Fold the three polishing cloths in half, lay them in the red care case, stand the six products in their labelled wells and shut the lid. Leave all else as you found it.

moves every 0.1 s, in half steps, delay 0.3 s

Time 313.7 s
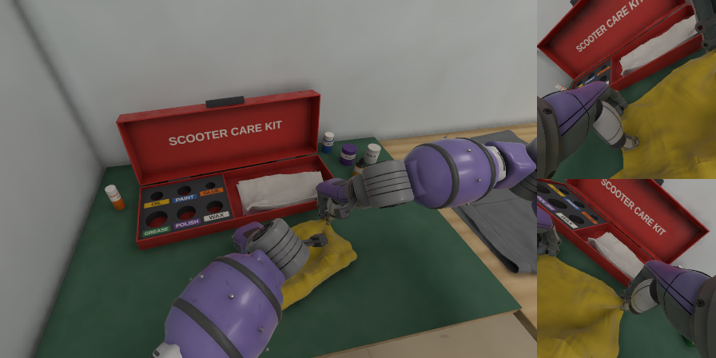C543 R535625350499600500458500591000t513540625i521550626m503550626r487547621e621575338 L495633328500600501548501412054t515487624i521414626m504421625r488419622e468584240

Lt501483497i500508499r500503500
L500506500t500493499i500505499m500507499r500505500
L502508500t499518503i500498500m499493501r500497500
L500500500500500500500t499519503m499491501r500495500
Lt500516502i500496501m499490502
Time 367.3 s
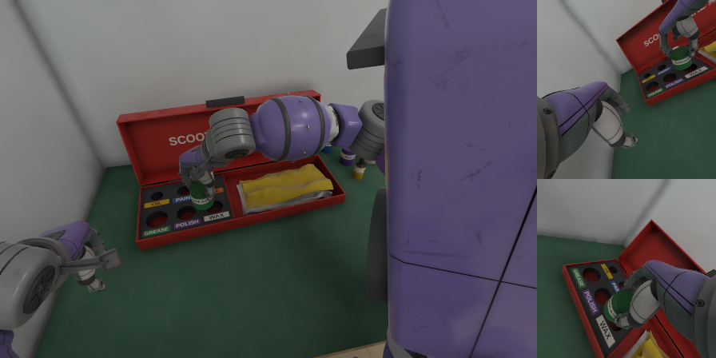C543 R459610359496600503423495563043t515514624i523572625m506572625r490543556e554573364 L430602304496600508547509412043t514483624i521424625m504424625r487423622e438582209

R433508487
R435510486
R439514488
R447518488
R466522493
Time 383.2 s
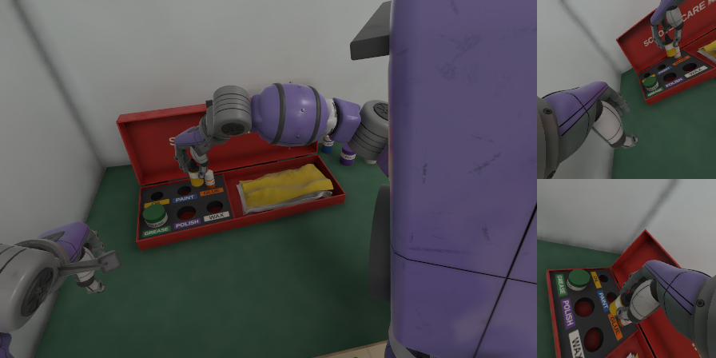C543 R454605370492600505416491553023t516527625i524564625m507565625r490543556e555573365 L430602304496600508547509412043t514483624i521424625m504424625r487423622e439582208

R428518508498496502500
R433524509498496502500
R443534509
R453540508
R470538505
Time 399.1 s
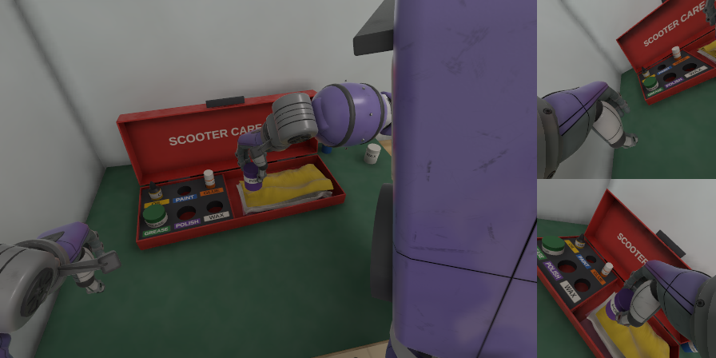C543 R489605369497600505438494579038t514519624i524572625m506572625r490544555e579571371 L430602304496600508547509412043t514483624i521424625m504424625r487423622e439582208

R429504477500496500500
R427506477500494502500
R428508479
R428512481498496502500
R430516481498496500500
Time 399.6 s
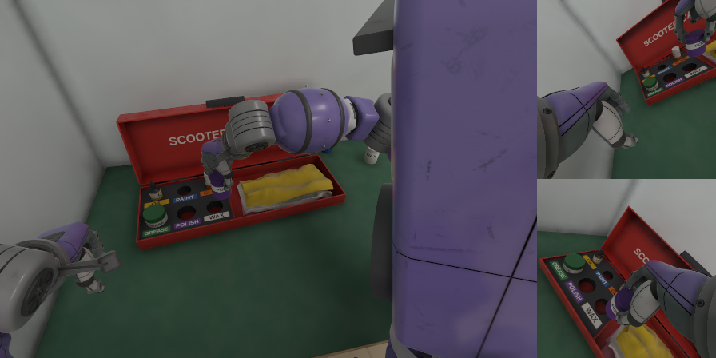C543 R470607363497600504434495575038t514519624i524572625m506572625r490544555e561571367 L430602304496600508547509412043t514483624i521424625m504424625r487423622e439582208

R439526486
R450532490
R467534497500500502500
R484528499
R494516501
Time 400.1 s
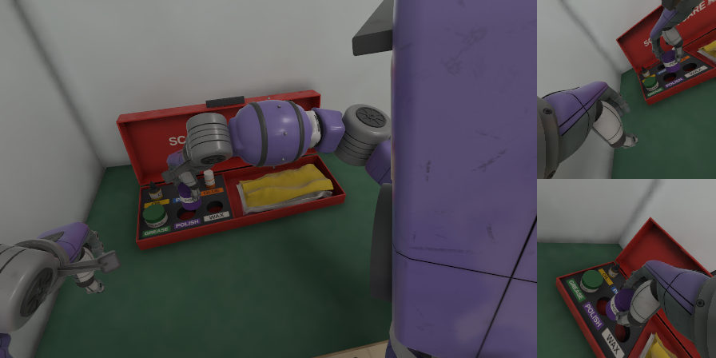C543 R452612359496600503432496573038t514519624i524572625m506572625r490544555e545573359 L430602304496600508547509412043t514483624i521424625m504424625r487423622e439582208

hold
R500500500
hold
hold
hold
R500500500
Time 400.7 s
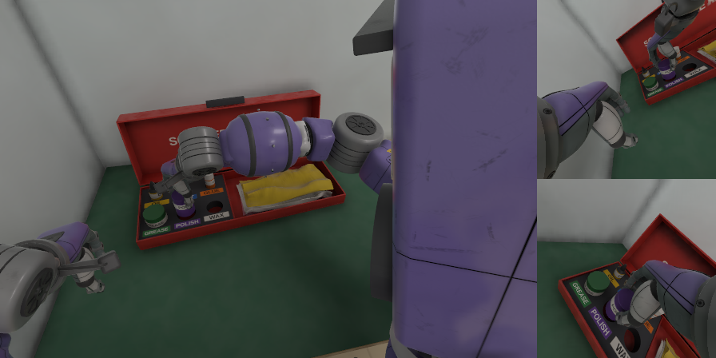C543 R449616358496600503432495573038t514519624i524572625m506572625r490544555e542576357 L430602304496600508547509412043t514483624i521424625m504424625r487423622e439582208

R500504498
R498508498
R498510498
R500510500
R502512500
R500512502
R500512500
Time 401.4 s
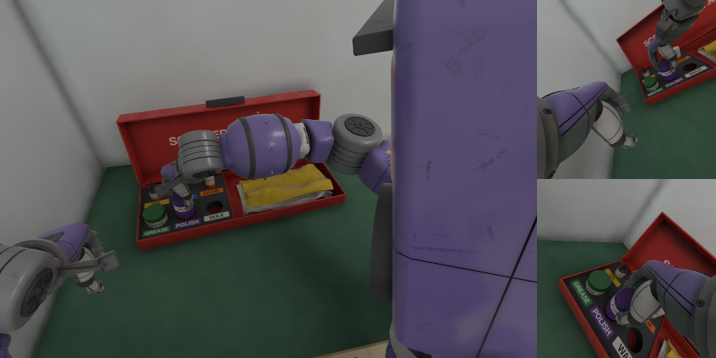C543 R449618358496600503432495573038t514519624i524572625m506572625r490544555e541577357 L430602304496600508547509412043t514483624i521424625m504424625r487423622e439582208

R500510500
R500510500
R500510500
R500512500
R500512500
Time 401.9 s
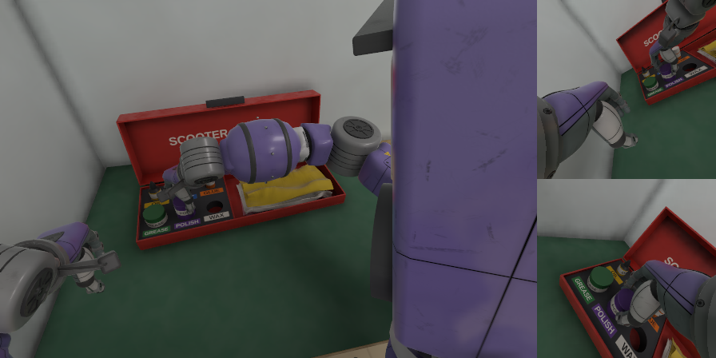C543 R449621358496600503432495573038t514519624i524572625m506572625r490544555e542578358 L430602304496600508547509412043t514483624i521424625m504424625r487423622e439582208

R500512500
R500510500
R500506500
hold
R500500500
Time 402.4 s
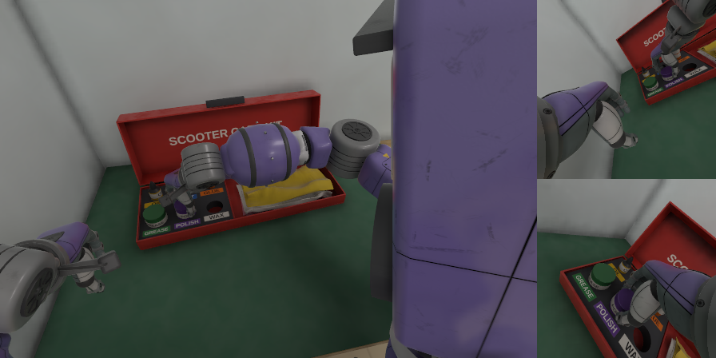C543 R449624358496600503432495573038t514519624i524572625m506572625r490544555e541580358 L430602304496600508547509412043t514483624i521424625m504424625r487423622e439582208

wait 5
Rt501512499i499494499m501495499
Rt500503500i500499500m500499500
Rt500499500i500501500m500501500
Rt500499500i500501500m499501500
Rt500498500i500502500m500502500
Rt500498500i500503500m500502500
Rt500494500i500507500m500508500r500499502
Ri500507500m500508500r500499505
Rt501497500r500499506
Rr500499505
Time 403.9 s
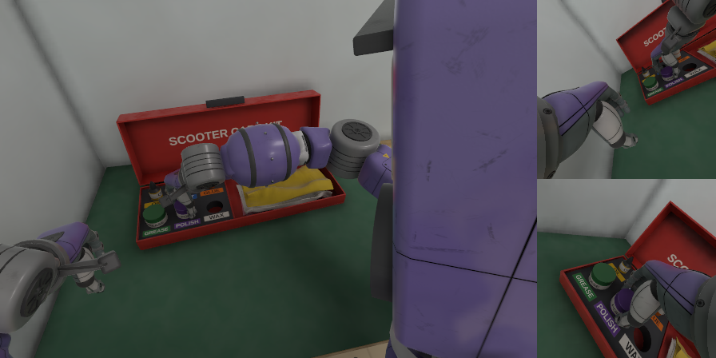C543 R449624358496600503432495573044t514516624i524575625m506574626r490544555e541580358 L430602304496600508547509412043t514483624i521424625m504424625r487423622e439582208

Ri500501500r500499505
Rr500498504
hold
hold
R500482500
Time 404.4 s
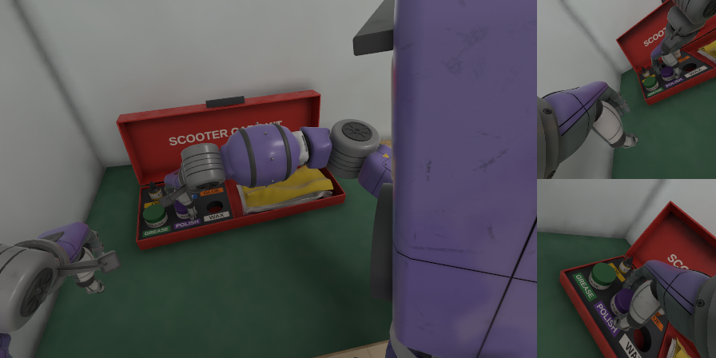C543 R449624358496600503432495573056t515511624i524582625m506582626r490541563e541580358 L430602304496600508547509412043t514483624i521424625m504424625r487423622e439582208

R502462502
R511444502
R523438504
R544448507
R563462512500502500500
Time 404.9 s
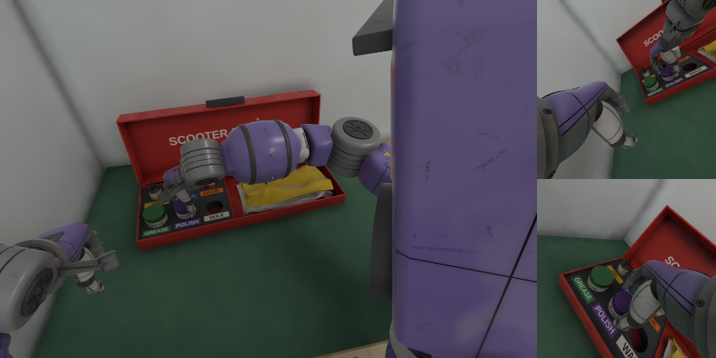C543 R449621358495600503432495573057t515511624i524582625m506582626r490540566e542578358 L430602304496600508547509412043t514483624i521424625m504424625r487423622e439582208

R574478516500504498500
R576486518500506498500
R574490520500506498500
R575490522500506498500
R577492524500506498500
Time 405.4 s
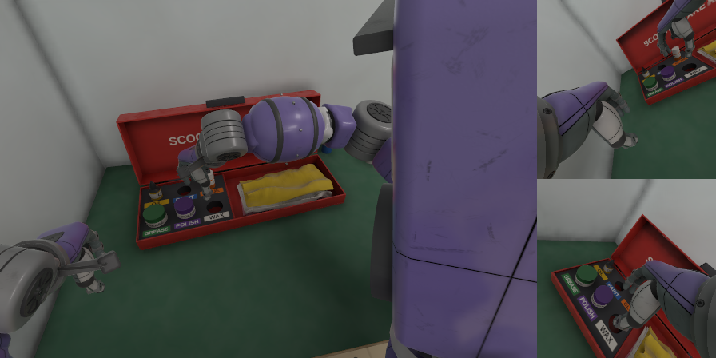C543 R459609360495600503433494574057t515511624i524582625m506582626r490540566e552572363 L430602304496600508547509412043t514483624i521424625m504424625r487423622e439582208

R575496522500508498500
R575498524500508498500
R573498526500508498500
R574500528500508500500
R576500530500508500500
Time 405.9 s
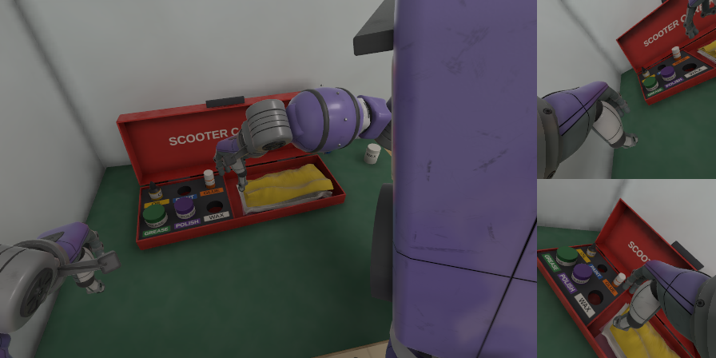C543 R481607366496600504437495578057t515511624i524582625m506582626r490540566e570571370 L430602304496600508547509412043t514483624i521424625m504424625r487423622e439582208

R574500530500508498500
R572500529500508498500
R572500529500508500500
R574500528500510500500
R576500530500510498500
